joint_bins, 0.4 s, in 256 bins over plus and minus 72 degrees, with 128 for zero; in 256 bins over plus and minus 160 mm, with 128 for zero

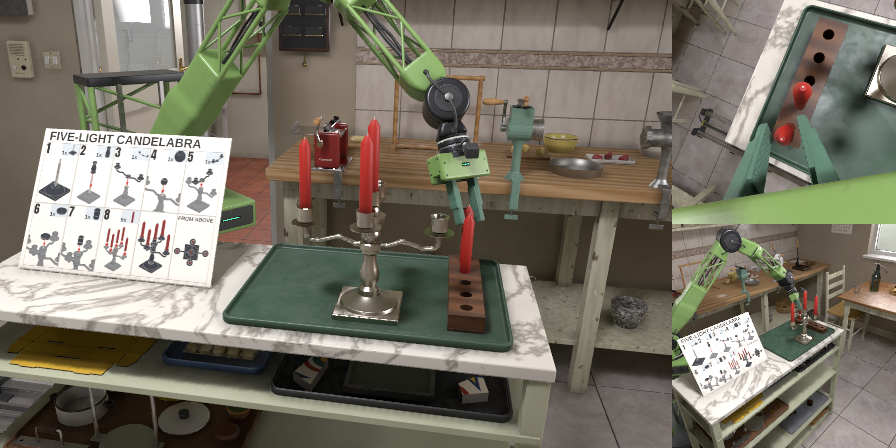R joints -19 36 98 -36 27 -116, 931 237 122, 45 -12 -88, -26 -97 0, 34. Torso joints 572. Base. Camera 1585 -669 511, -71 61 -34, 65 76 1

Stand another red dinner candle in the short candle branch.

128 129 129 126 125 130 83 128 128 128 128
